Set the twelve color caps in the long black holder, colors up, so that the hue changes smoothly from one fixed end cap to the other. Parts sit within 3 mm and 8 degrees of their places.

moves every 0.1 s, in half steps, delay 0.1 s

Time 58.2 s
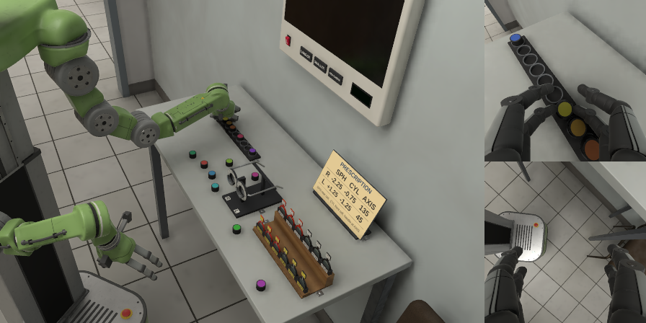C540 R435747439517595526594492468126t518426647i518574647m482574647r482426647e354716436 L494764640511576564598500482036t518526646i518474647m482479645r482522645e426719552

L498494499m500496501r500504501
L498474500r500504501
L497452497m500497501r500503501
L495450479501510498500m500498501
L493460456502522500500
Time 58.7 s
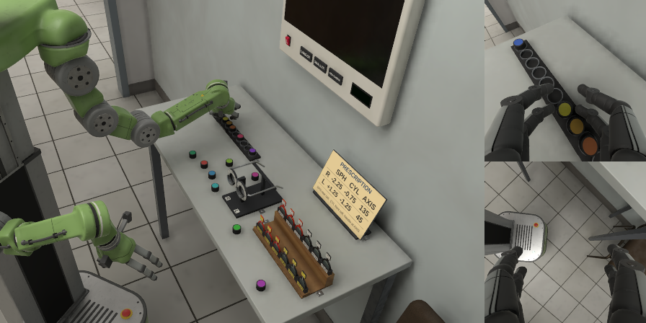C540 R435747439517595526594492468126t518426647i518574647m482574647r482426647e354716435 L495757639512575565598500481036t518526646i518474647m482475646r482526646e425719551

L489474441500532500500
L488486435500536500500
L489494433502538500500
L489498433502538500500
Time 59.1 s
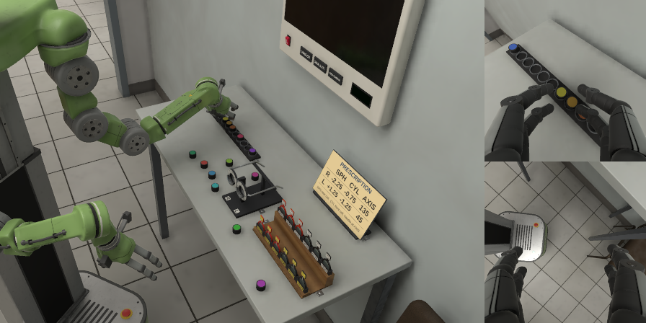C540 R435747439517595526594492468126t518426647i518574647m482574647r482426647e354716435 L493752626528575560591500458036t518526646i518474646m482474647r482526646e414724542

L489500433500536498500
L489500431500536498500
L489498431502538500500
L489498433501538498500
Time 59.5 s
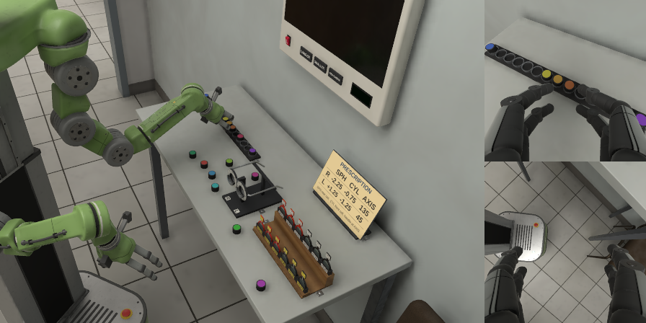C540 R435747439517595526594492468126t518426647i518574647m482574647r482426647e354716435 L492753611544574551576500435036t518526646i518474646m482474647r482526646e403727534

L489500433500538498500
L487500431500538500500
L489500433500538498500
L489500433500538498500
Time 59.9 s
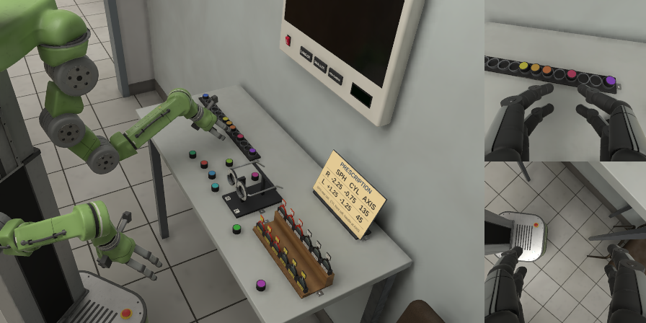C540 R435747439517595526594492468126t518426647i518574647m482574647r482426647e354716435 L490752595557573537554501416036t518526646i518474646m482474647r482526646e394728527

L489498433500538498500
L489498431500538498500
L489500431500538498500
L489500433500538498500
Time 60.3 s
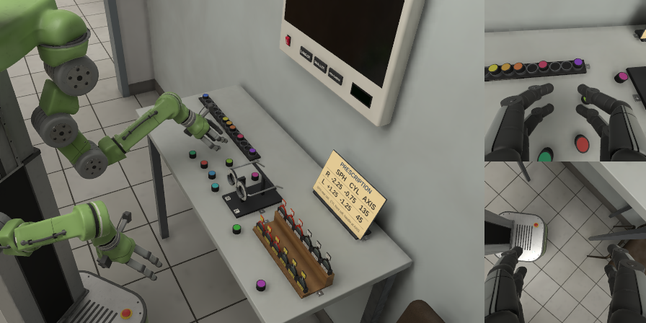C540 R435747439517595526594492468126t518426647i518574647m482574647r482426647e354716435 L488752580566572520528501404036t518526646i518474646m482474647r482526646e387728522

L489500433498538499500
L489500433498538499500
L489502433500538498500
L489502433500538498500
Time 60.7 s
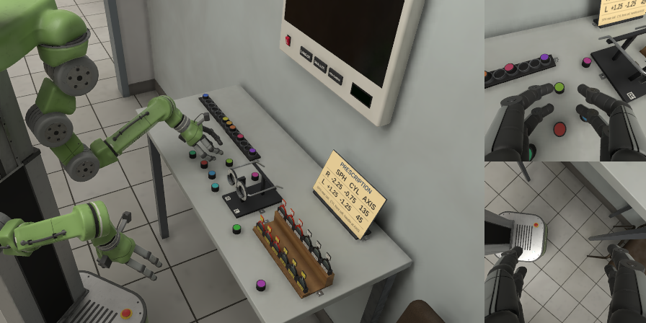C540 R435747439517595526594492468126t518426647i518574647m482574647r482426647e354716435 L486752564570571500500501400036t518526646i518474646m482474647r482526646e383727518

L490502435498538500500
L490504435498538500500
L494508435498536499500
L499514440498532499500
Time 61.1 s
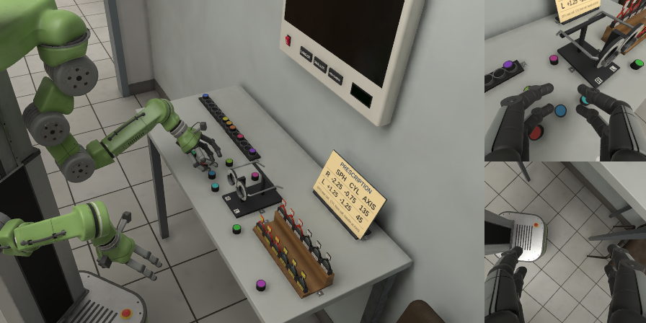C540 R435747439517595526594491468126t518426647i518574647m482574647r482426647e354716435 L484753551568571483476501403036t518526646i518474646m482474647r482526646e381727518

L509522454498524500500
L517524469500518500500
L510518483
hold
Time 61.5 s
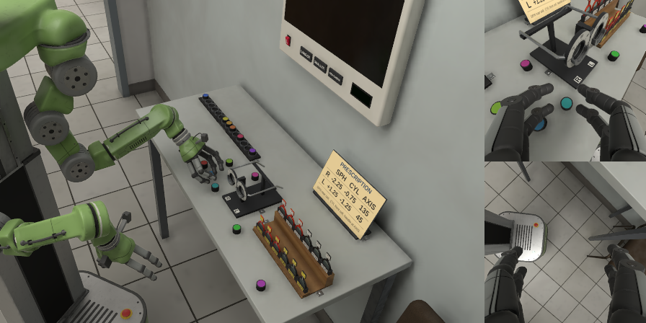C540 R435747439517595526594491468126t518426647i518574647m482574647r482426647e354716435 L487757539564571470457500410036t518526646i518474646m482474647r482526646e382727519

Le505510503
L498498500
hold
L500500500
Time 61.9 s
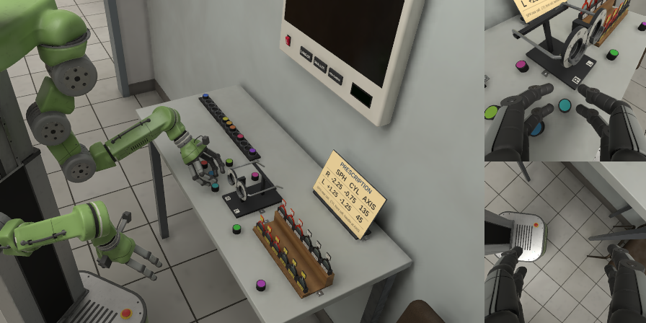C540 R435747439517595526594491468126t518426647i518574647m482574647r482426647e354716435 L487758539564571470457500410036t518526646i518474646m482474647r482526646e382728519

L507518496
L513536493t500498500i500502500m500503500r500498500
L509534496i500504499m500504499r500496499
L504522499500500500500t500494499i500509498m500509498r500491498
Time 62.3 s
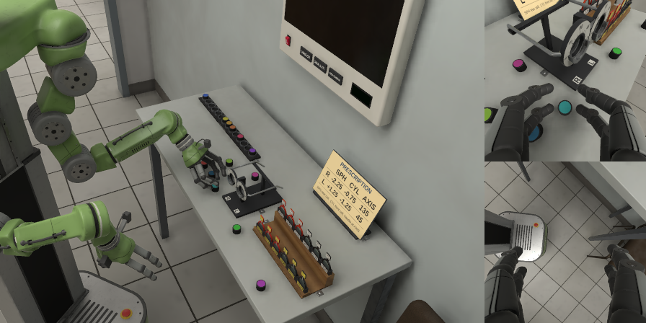C540 R435747439517595526594491468126t518426647i518574647m482574647r482426647e354716435 L489763538564571469457500410035t518525646i518475646m482475647r482525646e382729520

L500512498t500499500i500501500m500501500r500499500
L498502499t500496499i500505499m500505499r500495499
Lt500502500i500497501m500497501r500503501
Lt500499501i500501501m500501501r500500501
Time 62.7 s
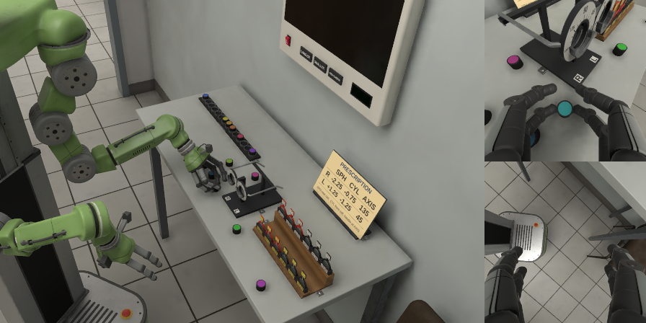C540 R435747439517595526594491468126t518426647i518574647m482574647r482426647e354716436 L489765538564571469457500410026t518522646i518480646m482479646r482521645e382729520

Lt500497501i500502501m500498501r500502501
Lt500497501
Lt500499500i500502500m500503500r500498500
Lt500496499i500507498m500509498r500491498
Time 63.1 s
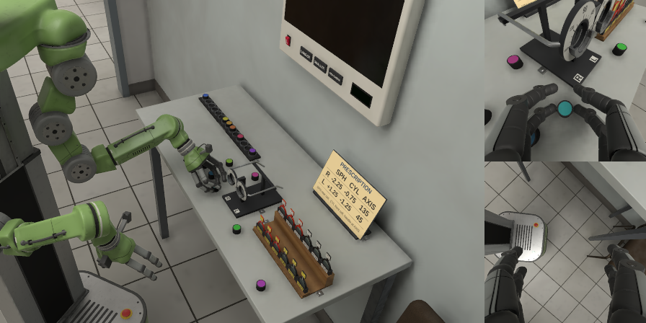C540 R435747439517595526594492468126t518426647i518574647m482574647r482426647e354716435 L489765538564571469457500410022t518520647i518481646m482478647r482522646e382729520

Lt500498500i500501500m500504500r500496500
Lt500496499i500504499m500503499r500497499
Lt500495498i500507498m500508497r500492497
L498494500t500501500i500498501m500502500r500497500
L493476504m500502500
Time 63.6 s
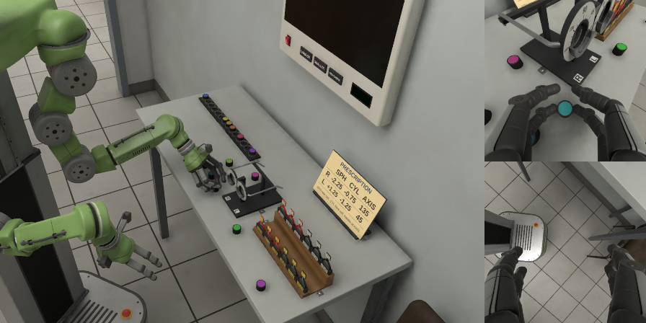C540 R435747439517595526594491468126t518426647i518574647m482574647r482426647e354716435 L489765538564571469457500410014t518516646i518486645m482481646r482520646e382729520

L484454510
L476446527500490500500m500503500r500496500
L474448544500480500500m500504499
L481460565500472500500r500496499
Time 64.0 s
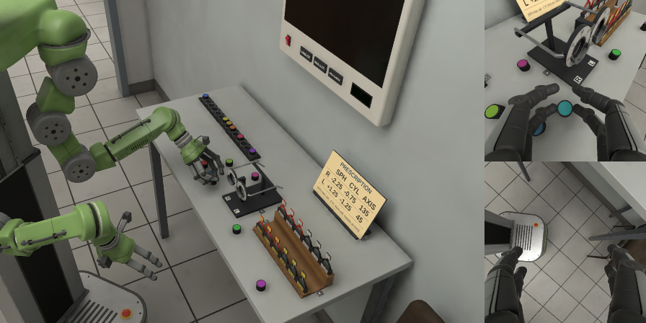C540 R435747439517595526594492468126t518426647i518574647m482574647r482426647e354716435 L485756542565571473461500408019t518518646i518483647m482480647r482520647e381727518

L489472581500464500500m500505499r500495499
L495486588500460500500
L498494589500462500500m500505499
L498498589500462500500r500495498
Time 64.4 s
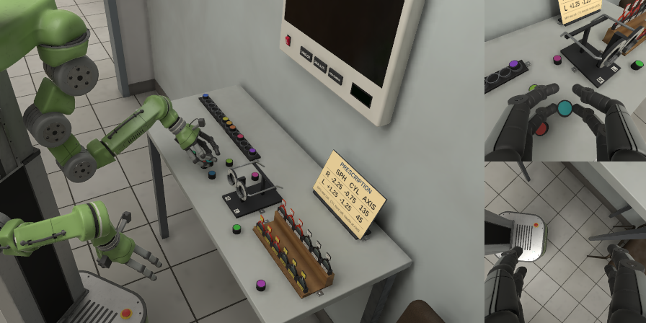C540 R435747439517595526594491468126t518426647i518574647m482574647r482426647e354716435 L483751560570571490486500401020t518518646i518483647m482480647r482520648e384727518

L498498591500460500500m500506498r500494498
L498498591502460500500
L498498591502460500500m500507498r500494498
L496500590502460500500
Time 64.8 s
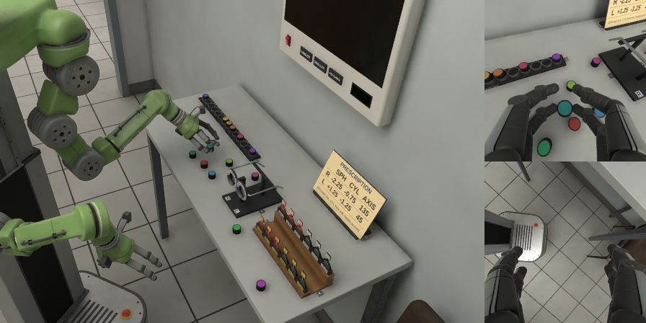C540 R435747439517595526594491468126t518426647i518574647m482574647r482426647e354716435 L483750578570571508512499401020t518518646i518482647m482480647r482519647e387727521

L496498590502460500500
L498500589500460500500m500507497r500493497
L498500591500460500500m500508497
L498498589502462501500
